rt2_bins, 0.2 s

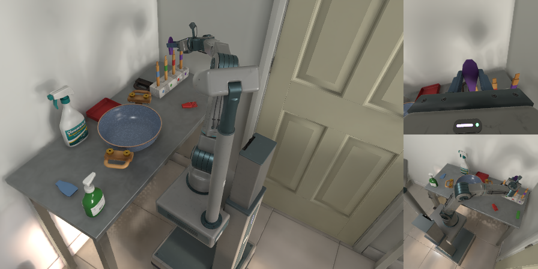R 553 -400 286, 94 5 -33, -1 -99 -17, 36. Base. Camera -353 765 1108, 36 -61 -71, -83 -56 6

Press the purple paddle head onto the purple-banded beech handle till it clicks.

0 133 92 131 114 116 131 178 128 128 128
